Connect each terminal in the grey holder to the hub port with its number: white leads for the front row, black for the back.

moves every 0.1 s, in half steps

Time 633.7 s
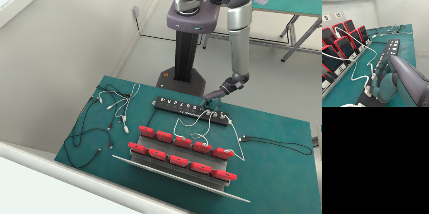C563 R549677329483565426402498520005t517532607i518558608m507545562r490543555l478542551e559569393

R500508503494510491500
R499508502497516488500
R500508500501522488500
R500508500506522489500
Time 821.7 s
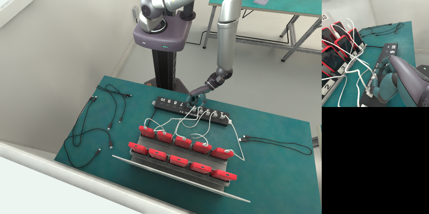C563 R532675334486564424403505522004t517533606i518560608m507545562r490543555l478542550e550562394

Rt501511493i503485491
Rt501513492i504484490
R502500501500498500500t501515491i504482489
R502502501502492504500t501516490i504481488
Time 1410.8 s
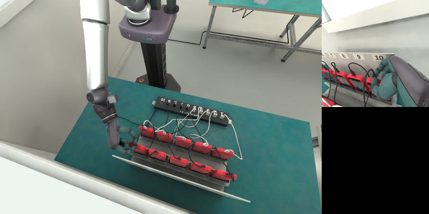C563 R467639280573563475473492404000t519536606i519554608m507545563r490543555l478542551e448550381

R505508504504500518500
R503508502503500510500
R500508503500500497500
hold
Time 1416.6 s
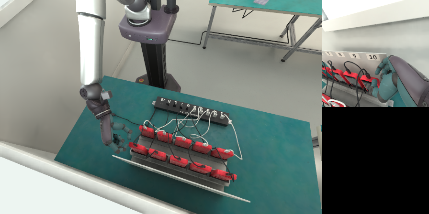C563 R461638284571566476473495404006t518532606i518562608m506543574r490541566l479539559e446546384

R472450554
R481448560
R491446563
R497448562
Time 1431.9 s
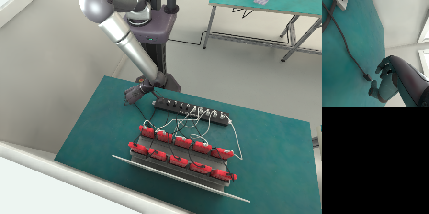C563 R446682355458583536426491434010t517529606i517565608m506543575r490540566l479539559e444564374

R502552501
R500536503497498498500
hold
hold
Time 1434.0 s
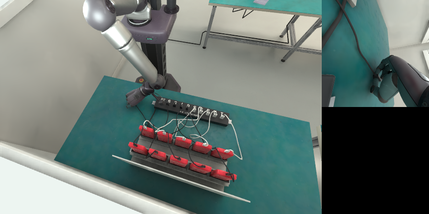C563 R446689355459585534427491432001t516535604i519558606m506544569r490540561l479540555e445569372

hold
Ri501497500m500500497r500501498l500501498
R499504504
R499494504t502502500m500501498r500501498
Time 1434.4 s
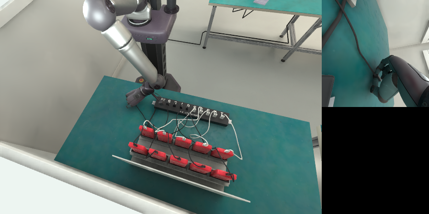C563 R446688355459585534427491432000t517535605i519558607m506544565r490541559l478541553e445569372

R500484503
R500474503i500497500r500501499
R500466503t500502500
R499460504t500501500m500500501r500500501
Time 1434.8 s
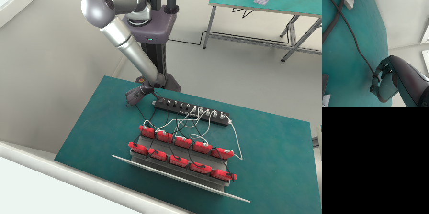C563 R446685355459585534427491432000t518536606i519556607m506545564r490542557l478541552e445566373

R498460503m500500502r500500502l500499501
R499468502t500502499m500499503l500499502
R499480502
hold
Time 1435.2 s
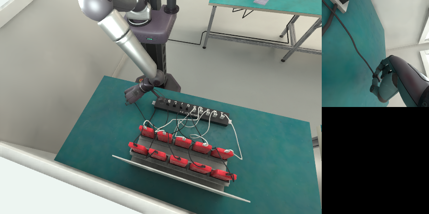C563 R446681355459585534427491432000t517536606i519556607m506544567r490542559l478540554e444562375

hold
hold
hold
Rt500504498i500496498r500499501
Rt500507497i501493497m500501499r500500499l501500499
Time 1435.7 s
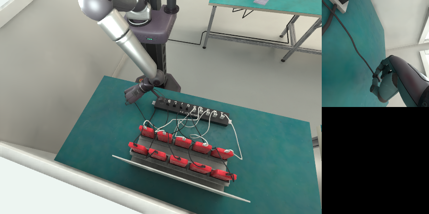C563 R446680355459584534427491432000t517536606i519555607m506543567r490541560l478540554e444562375

Rm500501498r500501498l501501498
Rt501507497m500500497r500501497
Rt501508496i501493496m500500497l500501498
Rm500501498r500501498
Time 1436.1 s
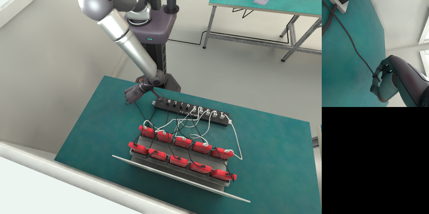C563 R446680355459584534427491432000t517536606i519555608m506544564r490542557l479541552e444562375

hold
hold
hold
hold
R499482504491494488500t501508496i502492496m500500499
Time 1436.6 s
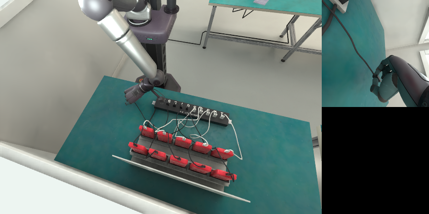C563 R446681355459585534427491432000t517536606i519555607m506545563r490543556l478541551e444562375

R502466504479490477500
R506454505470486466500t501509496i502492495
R512450507467484461500e445424564
R521454505468482459500e444430566
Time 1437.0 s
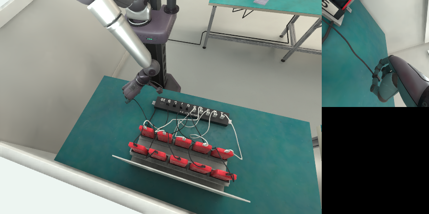C563 R447675355471594519431493428000t517537606i521555608m506545562r490543556l478541551e439553382

R526458505469482457500
R533462502469482457500
R537466500470484456500
R542470501469484455500
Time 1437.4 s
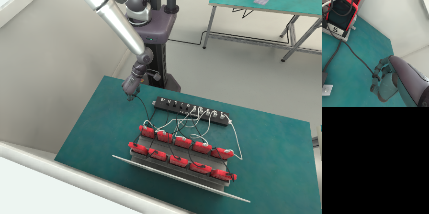C563 R453669354492600501436496423000t517537606i521555608m506545562r490543556l478541551e431544391

R543474499470484453500t501510495i500491495
R546480499472484454500e432504539
R548484498472484454500
R550488497473486453500t501511493i500489493
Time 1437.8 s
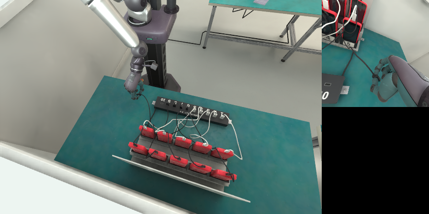C563 R461666353515598487442498419000t517537606i521555608m506545562r490543556l478541551e422543397

R550490497473486453500t502513492i501488492
R551492495474486451500t502515491i501486491
R552496496474486451500t503517489i502484489
R552500494475486449500t503519488i504483487e391608527
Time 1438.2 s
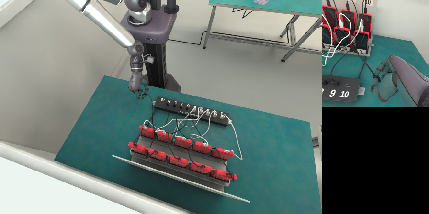C563 R470665351540589476448501415000t517537606i519555608m506545562r490543556l478541551e409551401

R552504494475486449500e391628529
R550506492478486449500e396640537
R550510492478488449500
R550512492478488449500
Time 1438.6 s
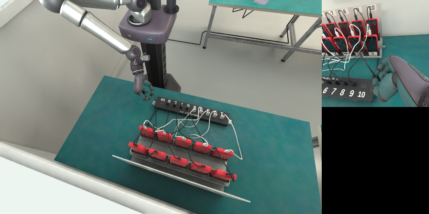C563 R479666350563572471455504411000t516537606i519555608m506545562r490543556l478541551e393570405

R550518492480490450500
R560530489484492461500
R564538487490494473500
R554534490t503517489i503484488l500500499
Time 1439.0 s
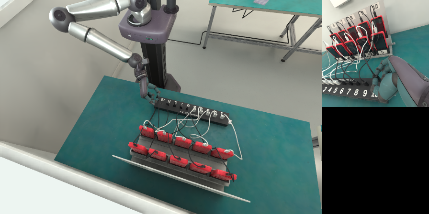C563 R488669348577555469460505409000t516537606i519555608m506545562r490543556l478541551e385594409

Rt502513493i502488492r499500499l500501499
Rt502509495i502491494m500500499
R504502501
hold
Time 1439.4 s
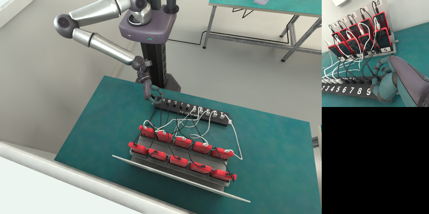C563 R491671347578554469460505409000t518537606i522554608m506545562r489543556l478542550e386600407

Ri498492495m500500501
hold
hold
hold
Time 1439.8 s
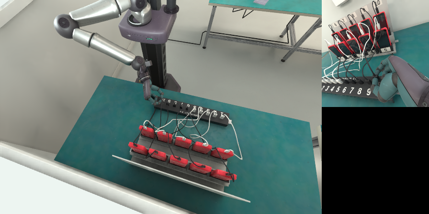C563 R491671347578554469460505409000t517536606i519555608m506545563r489543556l478542550e387600407

R502498501
hold
hold
hold
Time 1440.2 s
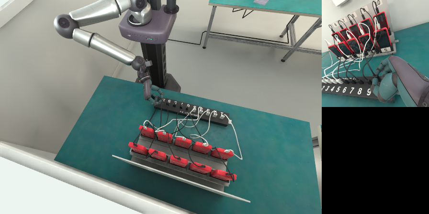C563 R491671347578554469460505409000t517537606i519555608m506545563r489543556l478542550e387600407

hold
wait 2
R500510503
R502518504499500502500
R502520504
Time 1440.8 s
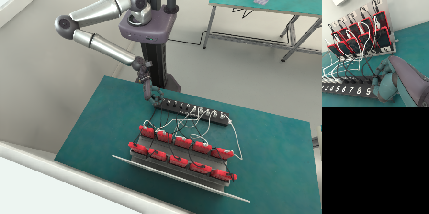C563 R491673347578554469460505409000t517536606i519555608m506545563r489543556l478542550e387601406

hold
hold
hold
hold
R500502500500502500500
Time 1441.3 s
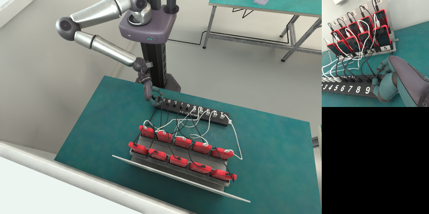C563 R491674347578554469460505409000t517536606i519555608m506545563r489543556l478542550e387603406

hold
R500504500
R500504500
R499504502
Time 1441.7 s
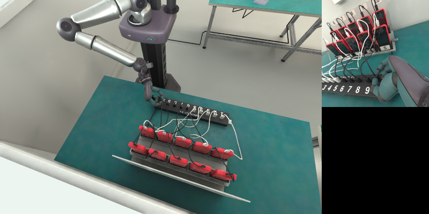C563 R491675347578554468459505409000t517536606i519555608m506545563r489543556l478542550e387604406

R499506502498500499500
R499506502
R499506502
hold
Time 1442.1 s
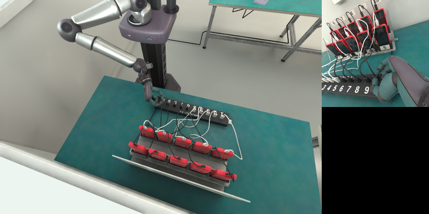C563 R491676347578554468459505409000t517536606i519555608m506545563r489543556l478542550e387605406

hold
Rt500511494i502489493
Rt501513493i503488492
Rt501511494
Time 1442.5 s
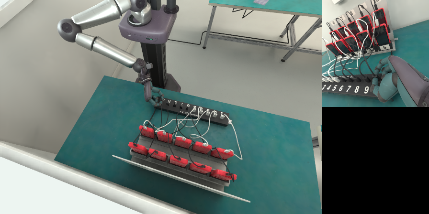C563 R491676347578554468459505409000t517536606i519555608m506545563r489543556l478542550e387605407

R502500501t501508496i500492495
Rt502510495i503489493
Rt502512494i503488492
Rt502515492i503485490
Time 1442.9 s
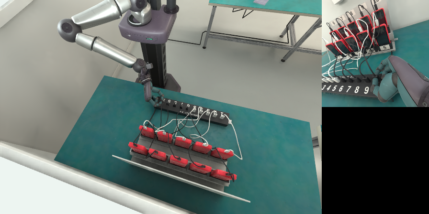C563 R491676347578554468459504409000t517536606i519555608m506545563r489543556l478542550e387605406

Rt502517490i504484488
R502502504t503519489i504482487
hold
R502504504
hold
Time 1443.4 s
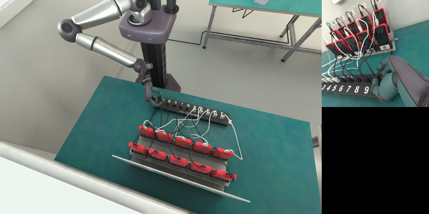C563 R491676347578554468459504409000t517537606i519555608m506545563r489543556l478542550e387606406

R502504504
hold
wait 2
R502504504502496504500
R503506502502490507500
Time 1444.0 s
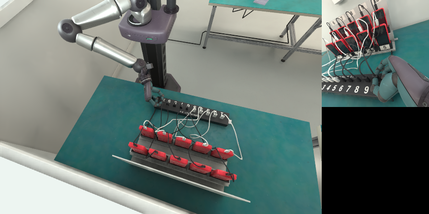C563 R491676347578554468459504409000t517537606i519555608m506545563r489543556l478542550e387606406

R503508502501488506500
R502510504498488503500
R501510506496494499500
R498510506494500495500e489540524
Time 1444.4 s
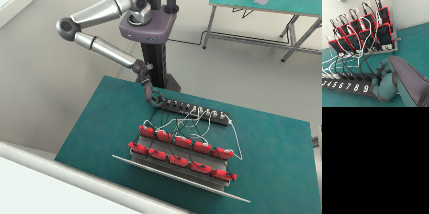C563 R492677347578556472464502407000t517537606i519555608m506545563r489543556l478542550e387604406

R498510506496508492500e491546523
R498510506499514492500e493548520
R499510504502516491500
R499508504506518492500
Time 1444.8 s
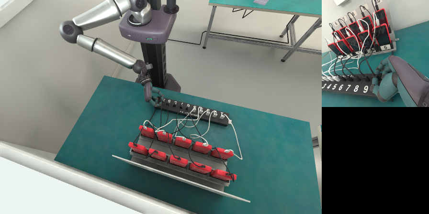C563 R491677347579552467460502408000t518537606i519555608m506545563r489543556l478542550e386610409

R500508503509516494500
R500508503510512497500
R500508503510506500500
R502508501509500502500
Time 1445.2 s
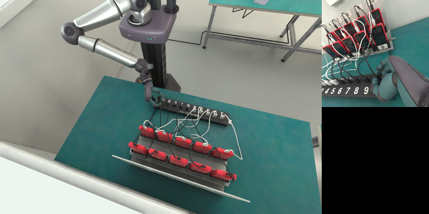C563 R491677347577552464454506411000t518537606i519555608m506545563r489543556l478542550e387610407

R503508502503494502500
R502508504498488503500t501517489i504481486
hold
hold
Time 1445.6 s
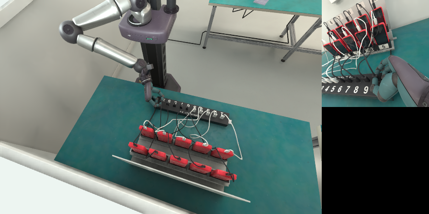C563 R491677347578554467458505409000t518537606i519555608m506545563r489543555l478542550e387608407

hold
hold
hold
R502508504502494504500
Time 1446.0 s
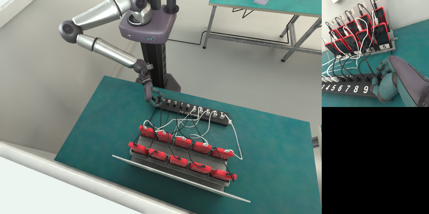C563 R491677347578554468459505409000t518537606i519555608m506545563r489543555l478542550e387608407

R503510502502488507500
R504510505500486507500
R502512507496488505500
R501512506494494498500
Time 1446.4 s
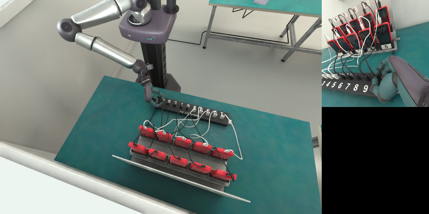C563 R492677347578556472464503407000t518537606i519555608m506545563r489543555l478542550e387605406

R500514507494500495500
R500514507496508492500
R498516506498514489500t503518488i504482487
R498514506504518488500
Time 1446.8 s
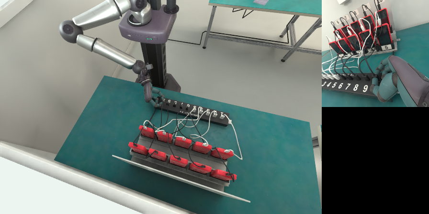C563 R491677347578553468462500407000t518537606i519555608m506545563r489543556l478542550e386609409

R499514504508520489500
R499514504512518491500
R501514506512514494500
R501514506512508497500
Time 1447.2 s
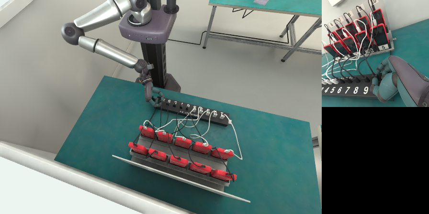C563 R491677346577553464455504411000t518537606i519555608m506545563r488543556l478542550e387611408

R502514504511502498500
R502514504506496499500
R501514506498490499500
R501514506497490498500
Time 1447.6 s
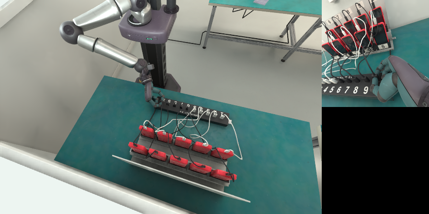C563 R491677346576555466456505410000t518537606i519555608m506545563r489543556l478542550e388608406

hold
hold
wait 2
R502506504
R502498504
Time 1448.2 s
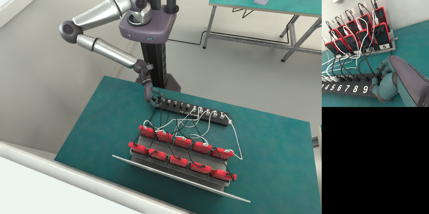C563 R491677347577554468459504409000t518537606i519555608m506545563r489543555l478542550e387608407

R502496504
Rt501514492i503486491
R500498503500500497500t501505497i501495497
Rt500499500i500501500
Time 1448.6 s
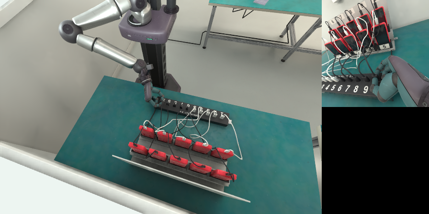C563 R491677347578554468459505409000t518537606i519555609m506545563r489543555l478542550e387608407

Rt501496500i500503500
R500500503t500494500i499505500
Rt500493501i499507499m500499505r500497503l500500503
Rt499498500i499505499m500498507r501496506l500499504
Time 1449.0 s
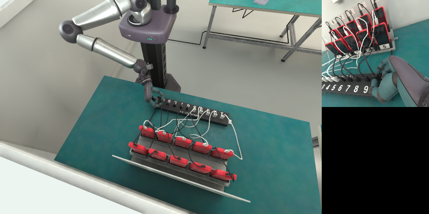C563 R491677347578554468459505409006t518531606i518561608m506545564r489542556l478542551e387608408

Ri500502500m500498508r500499508l501497506
R500498500500500503500t499501500m500500506r501499508l501499503
R497486500502496511500m500501504r501500507l501498504
R497474500503490522500m500501503r500500507
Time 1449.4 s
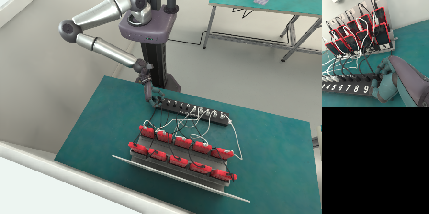C563 R491677347577555468459505409007t517531606i518563608m506543573r490539565l478540557e387606407

R494466501505486534500r500502506l500499503e530384455
R496464502506484536500r500501501e543370452
R498474503503488530500r500501497l500500501e537400463
Re525436476
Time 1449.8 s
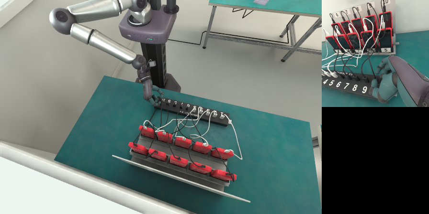C563 R490672347569568475465501406007t517531606i518563608m506544574r490540569l478539559e392589400

hold
hold
hold
hold
hold
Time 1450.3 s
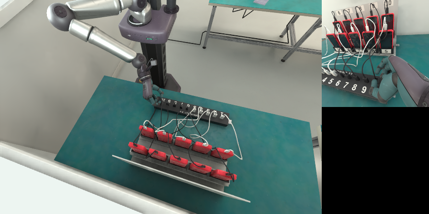C563 R490672347567570476467500406007t517531606i518563608m506544574r490540567l478539560e393585399

R500498500502500501500
Rt500505500i500494500
R500498500502498501500
Ri500494499
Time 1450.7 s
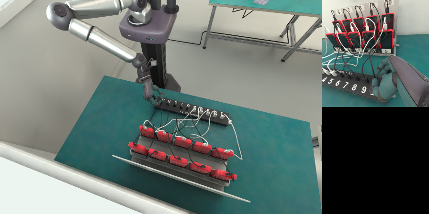C563 R490672347567571477467500406001t517535606i518558608m506544574r490540567l478539560e394585398

Ri500497499
Rt500501500
Rt500501500
Rt500499499i500498499r500500499
Rt501502498i501495498m500500498r500500497l501500498
Rt500500499i500499500m499500500r500500499l501500500
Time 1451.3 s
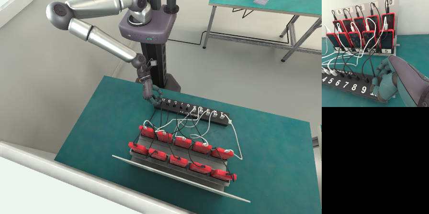C563 R490672347567571477468500405000t517537605i519554607m506544574r490540565l479539559e394584398

R500502503t500504499i500497499m500500499r500500499l500500499
R500506503t500500501i500503501m500500501r500500501l500500501
R500510503
R500510503t500499502
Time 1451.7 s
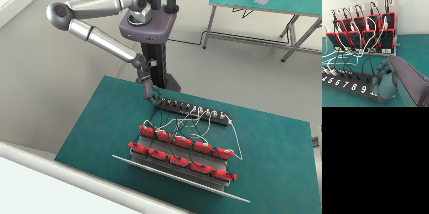C563 R490672347567571477468500405000t518538605i519555607m506544574r490540566l479539559e394585398

R500510503t500500501
R499510504
R499512504
R499514504
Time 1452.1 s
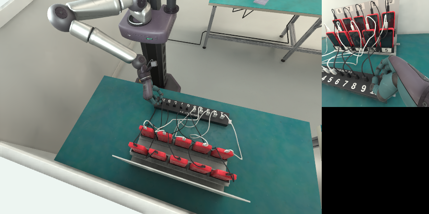C563 R490673348567571477468500405000t520539605i519557608m506544574r490540566l479539559e394586398

R500514503t497499501i499499500
R500514503t496498502
Rt497499501i500498499
Rt497501500i501496497m500500498r500500498l500500498
